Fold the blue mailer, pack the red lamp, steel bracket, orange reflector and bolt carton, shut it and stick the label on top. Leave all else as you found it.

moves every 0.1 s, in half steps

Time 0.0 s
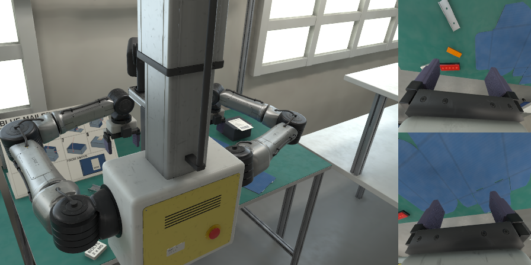C529 R523689587500600500583500556094e593655546 L442678530500600500583500556094e380644479

hold
R500498500 L500498500
R500490500e500490500 L500490500e500492500
R500480500e500480500 L500482500e500482500
R500472500e500472500 L500474500e500472500
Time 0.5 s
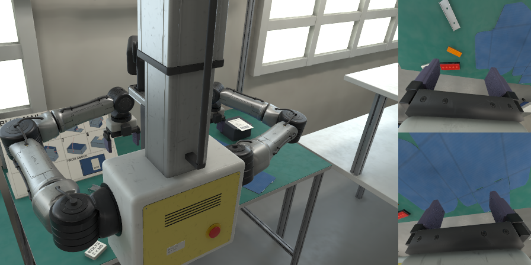C529 R523687587500600500583500556094e593653546 L442675530500600500583500556094e380642478

R500466500e500466500 L500466500e500464500
R500458500e500460500 L500456500e500458500
R500450500e500456500 L500448500e500454500
R500446500e498454501 L500446500e500450500
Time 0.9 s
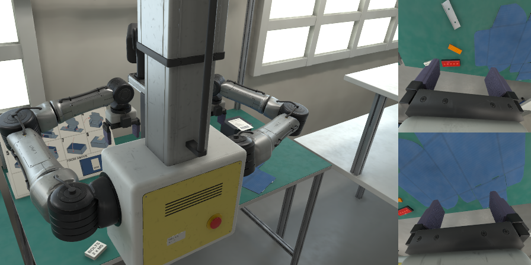C529 R523678586500600500583500556094e593644546 L442666530500600500583500556094e380633479

R500450500e500452500 L500450500e500450500
R500452500e500452500 L500454500e500454500
R500454500e500454500 L500456500e500456500
R500456500e500456500 L500456500e500456500
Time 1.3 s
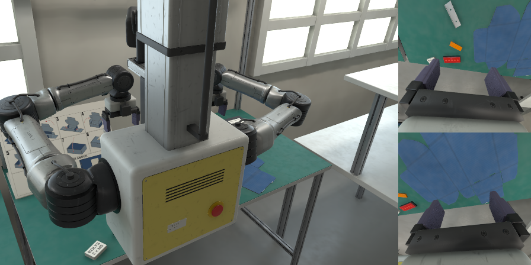C529 R523667586500600500583500556094e593634546 L442656530500600500583500556094e380623478

R500458500e500456500 L500456500e500456500
R500460500e500456500 L500458500e500456500
R500458500e500456500 L500458500e500456500
R500454500e500456500 L500456500e500456500
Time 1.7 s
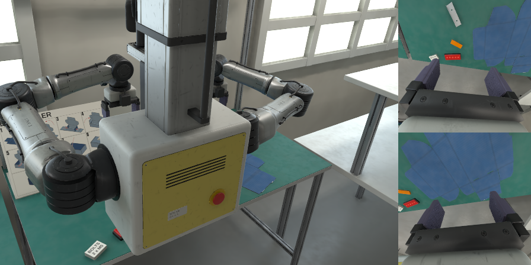C529 R523658586500600500583500556094e593625546 L442647530500600500583500556094e380613478

R500456500e500456500 L500456500e500458500
R500458500e500458500 L500456500e500458500
R500460500e500460500 L500460500e500458500
R500460500e500460500 L500462500e500460500
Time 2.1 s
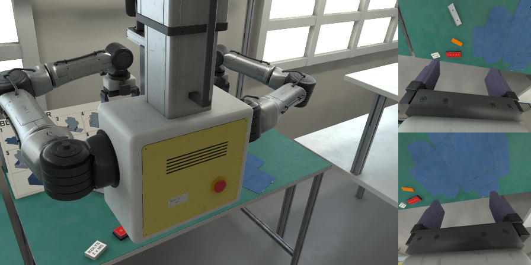C529 R523649587500600500583500556094e593616546 L442637530500600500583500556094e380604478

R500460500e500460500 L500460500e500460500
R500460500e500460500 L500460500e500460500
R500460500e500460500 L500460500e500460500
R500460500e500460500 L500460500e500460500
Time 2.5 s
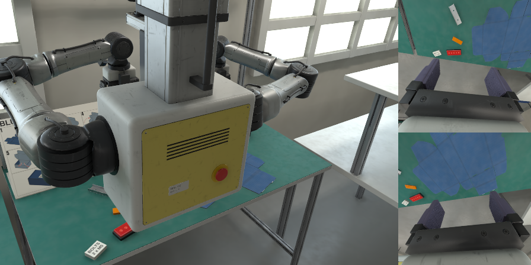C529 R523641587500600500583500556094e593607546 L442629530500600500583500556094e380596478

R500460500e500460500 L500460500e500460500
R500462500e500460500 L500462500e500460500
R500462500e500460500 L500462500e500460500
R500460500e500460500 L500460500e500460500
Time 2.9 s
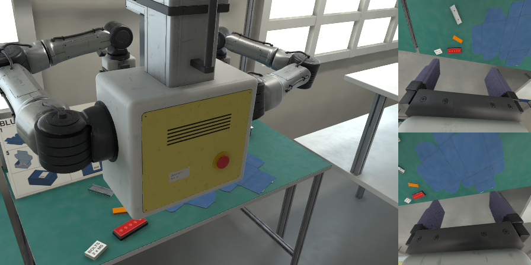C529 R523632587500600500583500556094e593599546 L442620530500600500583500556094e380587478

R500460500e500460500 L500460500e500462500
R500462500e500462500 L500462500e500462500
R500466500e500464500 L500466500e500466500
R500472500e500466500 L500472500e501470502
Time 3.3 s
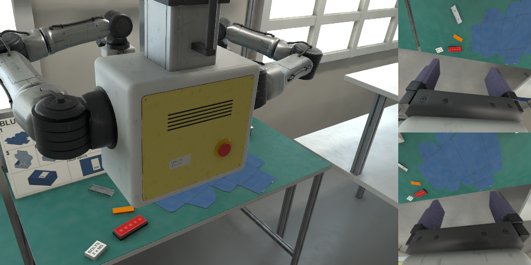C529 R523624586500600500583500556094e593591546 L442612530500600500583500556094e380579478

R500480500e502472499 L500480500e501474502
R500490500e500484500 L500490500
hold
hold
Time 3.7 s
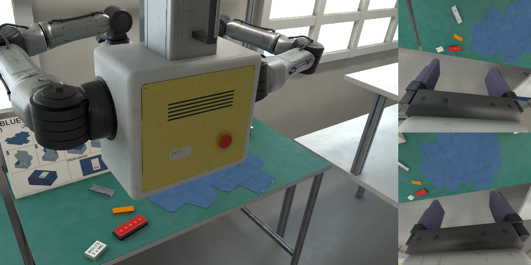C529 R523622587500600500583500556094e593587546 L442610530500600500583500556094e380576478

hold
hold
hold
B500497499
B500490496
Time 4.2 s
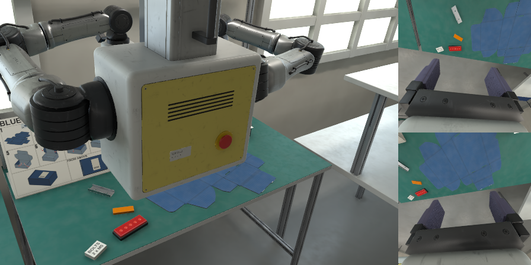C529 R523622587500600500583500556094e594587546 L442610531500600500583500556094e380576479

B500480493
B500469489
B500459486
B501450482
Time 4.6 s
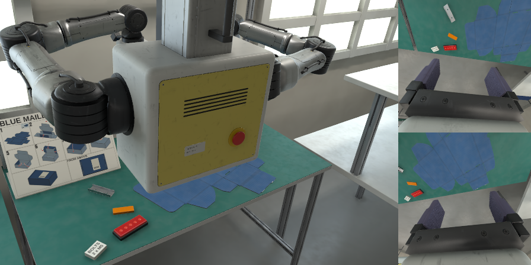C529 R538622592500600500584500554094e607587550 L455610539500600500584500554094e392576489

B502444480
B503439478
B504434477
B505432476
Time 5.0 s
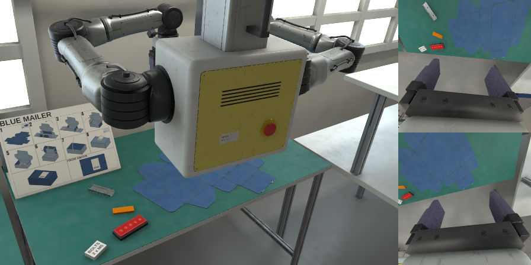C529 R569622604500600500588500548094e635587558 L483610556500600500588500548094e416576510

B506431475
B508432475
B509434476
B509439478
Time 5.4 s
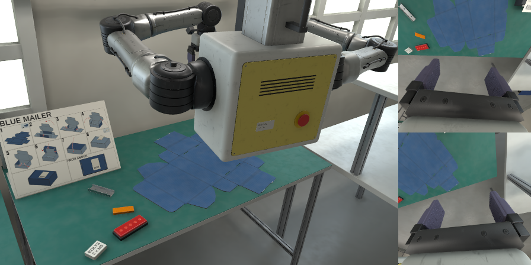C529 R604621618500600500591500542094e667587566 L515610576500600500591500542094e445576535

B509444480
B509452482
B508460485
B505474489
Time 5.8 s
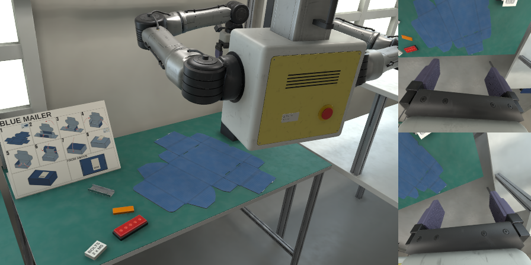C529 R631621627500600500593500537094e690587571 L539610590500600500593500537094e467576552

B502490492
hold
hold
hold
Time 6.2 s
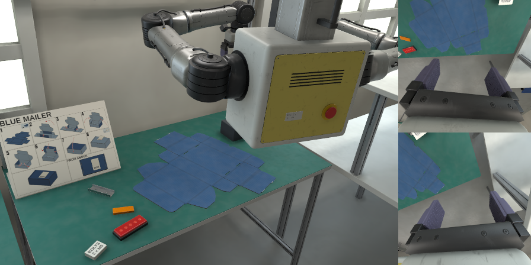C529 R634622626500600500594500535094e693587571 L542610591500600500594500535094e470576555

hold
hold
hold
R475534499500494500496 L492538507500510500495
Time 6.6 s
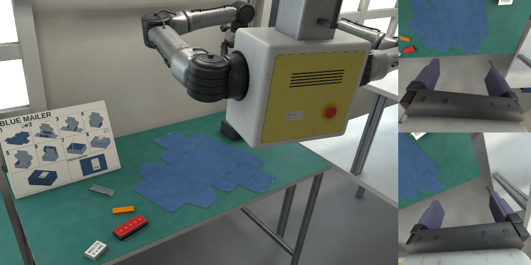C529 R634622627500600500594500535094e693587571 L542610591500600500594500535094e470576555

R449570499498488501493 L481578512502520499490
R436588497499486502500 L473598515502524499500
R439586498499488502500 L475596514502526499487
R441584499501488502491 L477594515502526499500
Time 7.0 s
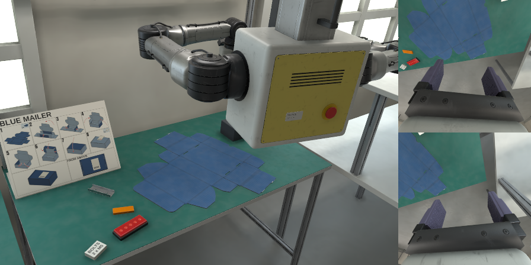C529 R623638626499600499590501544087e688593577 L538628594501600501598499519080e467587554

R439584500501486502493 L477592515502526499495
R437584498499486502500 L475594514501524502500e491542490
R439584498499486502497e457536530 L477594513502524501495e493540490
R441582497501486502500 L477594515502524499500e495544489
